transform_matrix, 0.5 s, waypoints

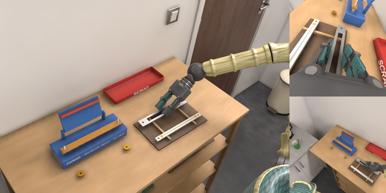R 654 -271 52, 24 75 -61, 95 -30 1, 37. Base. Camera 249 663 1054, 35 -64 -68, -83 -55 9
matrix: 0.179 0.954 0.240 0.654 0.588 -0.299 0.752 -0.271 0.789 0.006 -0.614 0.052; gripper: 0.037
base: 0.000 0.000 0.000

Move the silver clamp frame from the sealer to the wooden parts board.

matrix: 0.179 0.954 0.240 0.654 0.587 -0.299 0.752 -0.270 0.789 0.006 -0.614 0.041; gripper: 0.026
